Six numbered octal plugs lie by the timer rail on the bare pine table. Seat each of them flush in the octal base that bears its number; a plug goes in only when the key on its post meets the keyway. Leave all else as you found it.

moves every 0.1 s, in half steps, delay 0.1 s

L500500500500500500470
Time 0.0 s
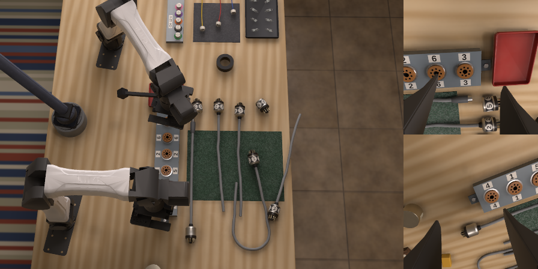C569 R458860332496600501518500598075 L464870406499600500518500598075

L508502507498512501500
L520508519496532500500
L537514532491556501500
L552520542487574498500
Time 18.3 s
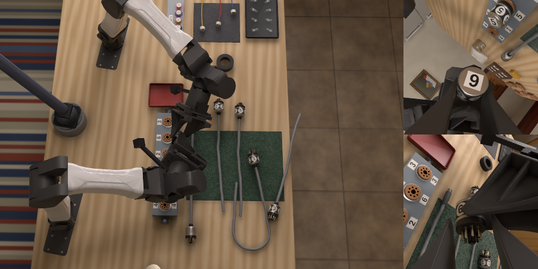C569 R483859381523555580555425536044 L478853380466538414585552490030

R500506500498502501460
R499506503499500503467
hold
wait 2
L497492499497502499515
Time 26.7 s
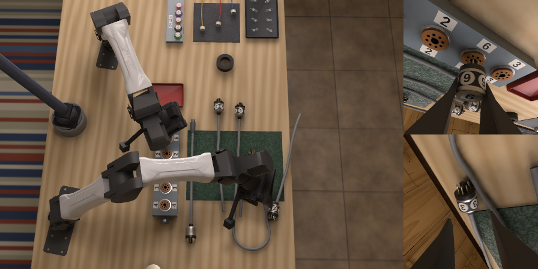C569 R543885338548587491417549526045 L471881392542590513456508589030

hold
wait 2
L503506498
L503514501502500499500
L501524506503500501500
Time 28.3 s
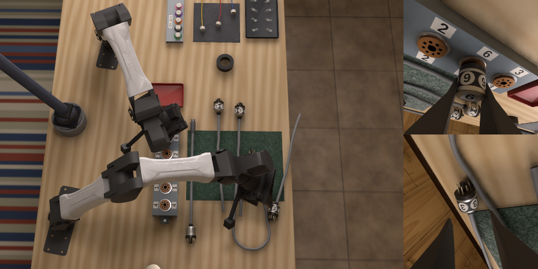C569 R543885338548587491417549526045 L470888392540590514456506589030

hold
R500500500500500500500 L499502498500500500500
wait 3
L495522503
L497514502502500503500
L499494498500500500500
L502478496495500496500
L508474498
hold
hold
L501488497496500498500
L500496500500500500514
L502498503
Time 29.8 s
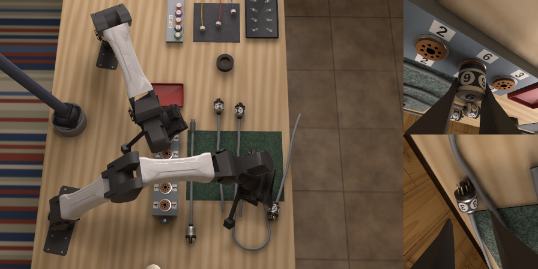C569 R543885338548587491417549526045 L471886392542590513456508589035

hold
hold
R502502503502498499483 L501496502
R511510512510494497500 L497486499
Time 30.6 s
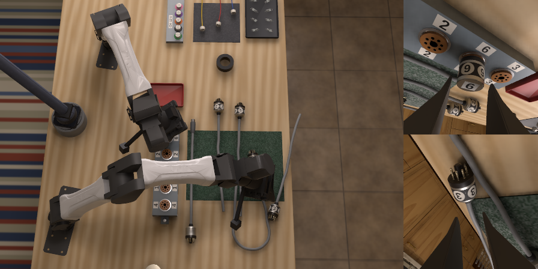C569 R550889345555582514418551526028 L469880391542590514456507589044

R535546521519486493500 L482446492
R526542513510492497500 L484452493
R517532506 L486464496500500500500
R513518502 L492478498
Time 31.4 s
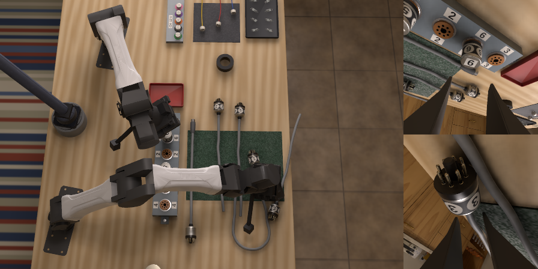C569 R556896348557578524418552526028 L465870390542590514456507589044

R504520491502498503472
R504520491
hold
hold
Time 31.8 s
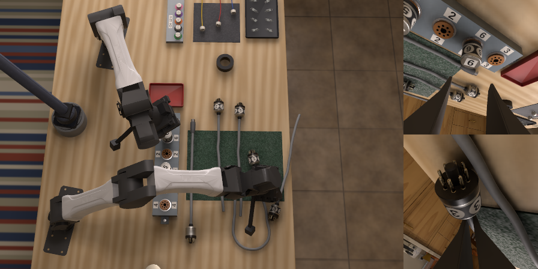C569 R557897347556579526418551526007 L465870390542590513456507589044

R501508497 L500502496498502501500
R502480499507502496500 L507508475489512504500
R504446500516502491500 L512514449476528507500
R505420504526504489500 L526510425464546505500
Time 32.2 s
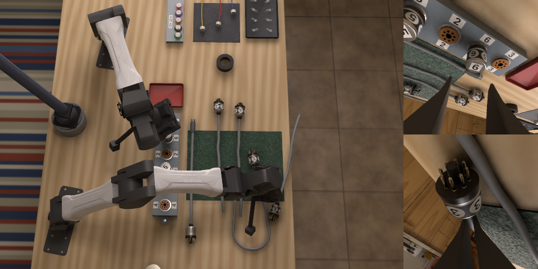C569 R557894347558577529419550529007 L467872385540592503463513592044

R505400504536508486500 L538500411454558501500
R489402497545520495500 L547484410450566490500
R472414488550534506500 L551472417450568478500
R462428483552546518500 L552460431453566467500
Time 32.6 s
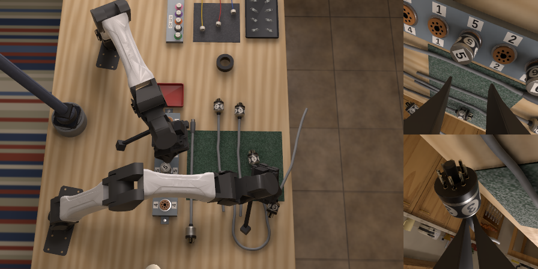C569 R554880347562567540424539552007 L475871368536584459505542591044

R452438481554552526500 L556452440457564458500
R447444484555552531500 L555444455461558449500
R442448487556552532500 L553438464461554441500
R444444491556552532500 L551436473464550433500
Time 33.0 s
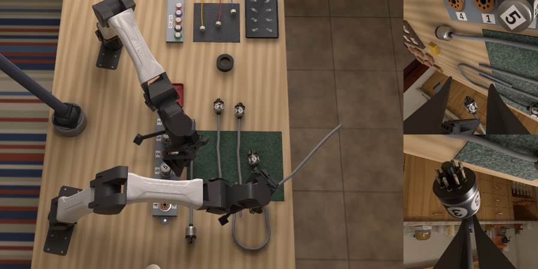C569 R544871344564565542446500584007 L486862357535555424555554564044

R444442495554552533500 L549436481468544428500
R445434497556552532500 L545434490470540420500
R445432497556552532500 L540432498473536417500
R450432497556552532500 L534430506474528416500
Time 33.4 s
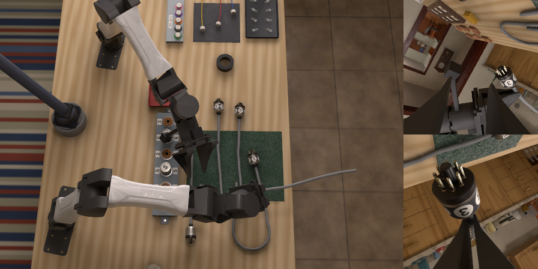C569 R533862343563564543483458589007 L495850354530520407590525534044

R451432499556552532500 L527428514475524413500
R452432498556550532500 L518426524476518410500
R454434497556550532500 L513424530476514410500
R457434497556550532500 L504424530477510412500
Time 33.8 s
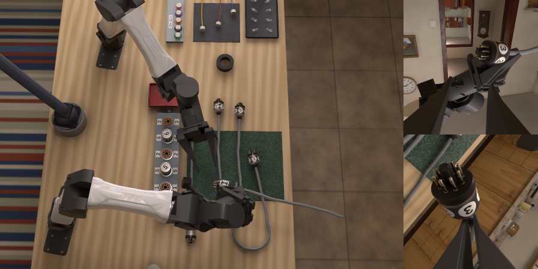C569 R524850342564563544526429565007 L499837358519488403594472522044

R459434496557550534500 L499430522480506421500
R460432495557552534500 L495444496487504445500
R463436492554550533500 L497462471494502473500
R465446492546540527500 L504484475
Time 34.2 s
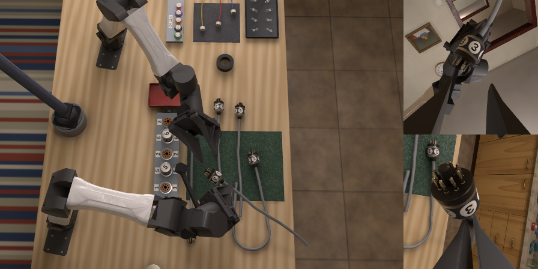C569 R517839341565562544560423521007 L499825358509473404577441524044

R473458493535530521500
R482474497520516511500 L499506494500500500500
R493484500509506504500
hold
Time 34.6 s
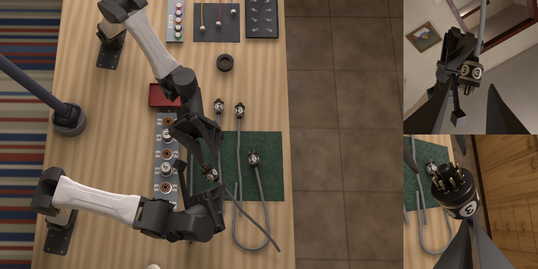C569 R513835340564562545569428500007 L499825357509473404577441524044

L500502496
hold
R497490499
hold
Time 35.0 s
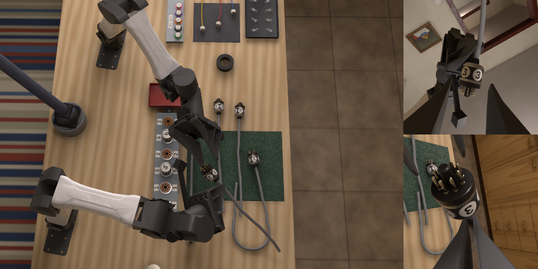C569 R513835340564562545569428500007 L499825356509473404577441524044

L500496488490492506500
L501490481478482515500
L498488476464470525500
L494490478453464534500
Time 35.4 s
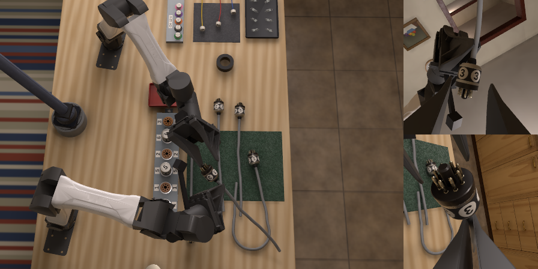C569 R513835340564562545569428500007 L499823354522462410578452540044

L492494482452466537500
L495496484459474533500
L505488481473486520500
L512484477487494510460
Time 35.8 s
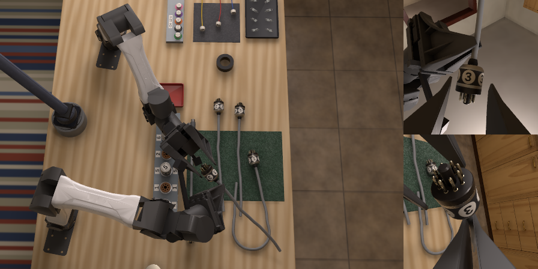C569 R513835340564562545569428500007 L499822350547447429575482563044

L510486481497500502460
L504494491498500501469
hold
hold
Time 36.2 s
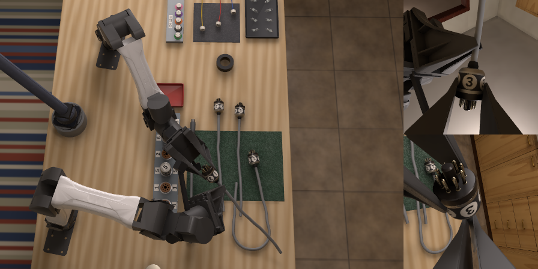C569 R514835339565562545569428499007 L500820348548447430575484564031

hold
hold
L501498497500500500515
hold
L500498496
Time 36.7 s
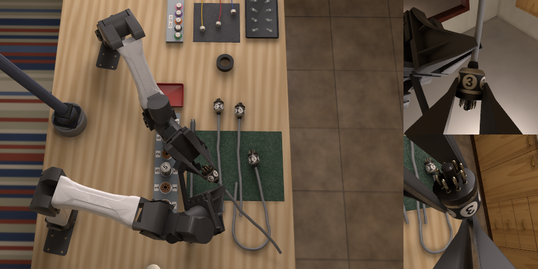C569 R514835339565562545569428500007 L500820348548447430575484564045

hold
hold
hold
L492504507499502503500
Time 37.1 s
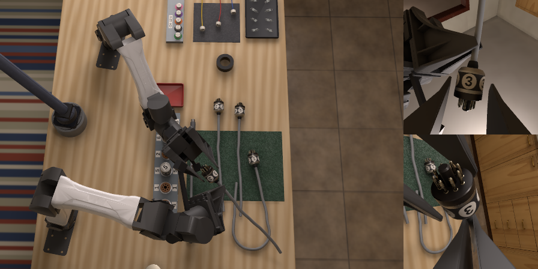C569 R514835339565562545569428499007 L500820348548447430575484564046

L485508513498504504500
L490504510
L497492499499502503500
L505482488499502503500
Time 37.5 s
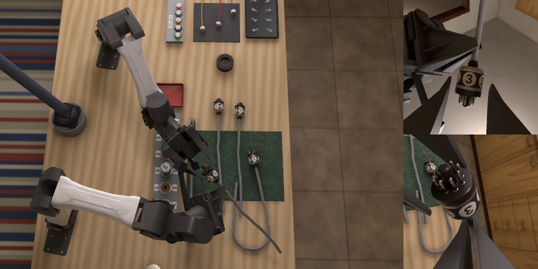C569 R514835339565562545569428499007 L499822349548448430576485563046

L507478484
L501478486
hold
hold
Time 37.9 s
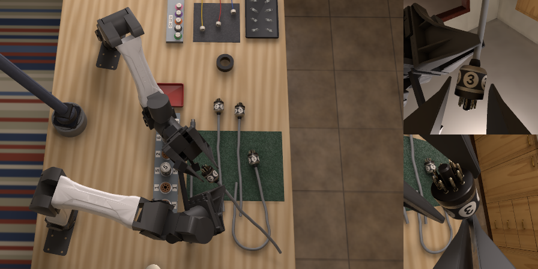C569 R514835339565562545569428499007 L500818348548447430577486563046

L502508496501500502460
L501510495501500502460
L502508496503502501460
L501506497503502501490
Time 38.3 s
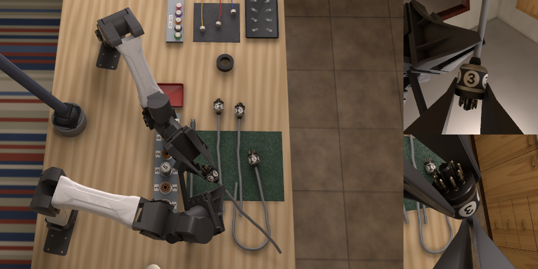C569 R514835339565562545569428500007 L500818348548447430576486563031

L496508493501502502490
L500508496501500502490
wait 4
R496492505502498499521
hold
hold
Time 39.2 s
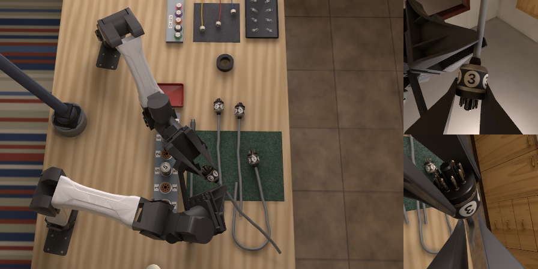C569 R514835339565562545569428500028 L500818348548447430576486563031

hold
R496494505 L499500498
R498500504500500500500 L497488502497500499500
R497504502 L496480505494500497500
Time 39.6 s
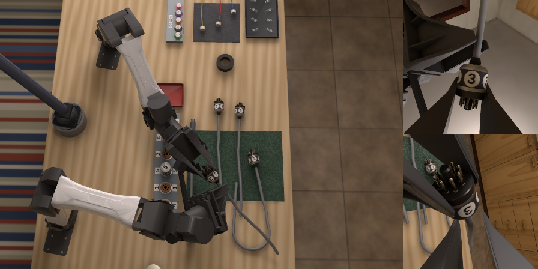C569 R514835340565562545569428500028 L500818347548448430576486563031

hold
R491492492 L501484513491500505500
R481476472 L512488532486500520500
R468464465503498501500 L522494554477498536500
